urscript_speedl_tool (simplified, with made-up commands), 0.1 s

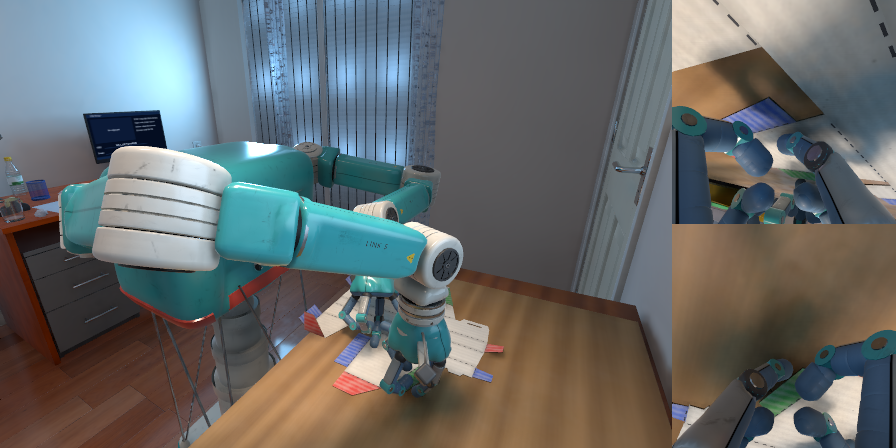R 105 398 388, 0 100 0, -58 0 81, 6, tips 0 0 124, 19 0 91, 0 19 91, -19 0 91. L 54 397 493, -6 85 -53, 42 50 76, 8, tips 0 2 124, 19 0 91, 0 -19 91, -19 0 91. Base. Camera 1220, -1 34 94, 100 3 0

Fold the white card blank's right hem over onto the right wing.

right: speedl(in_tool([0.005, -0.001, 0.017, 0.00, 0.00, 0.00]), a=5)
right: rq_move(243)
right: set_thumb([0.000, 0.000, 0.000])
right: set_index([0.000, 0.000, 0.000])
right: set_middle([0.000, 0.000, 0.000])
right: set_ring([0.000, 0.000, 0.000])
left: speedl(in_tool([0.010, 0.011, 0.015, 0.00, 0.00, 0.00]), a=5)
left: rq_move(202)
left: set_thumb([0.000, 0.000, 0.000])
left: set_index([0.000, 0.000, 0.000])
left: set_middle([0.000, 0.000, 0.000])
left: set_ring([0.000, 0.000, 0.000])
set_base([0.000, 0.000, 0.00])
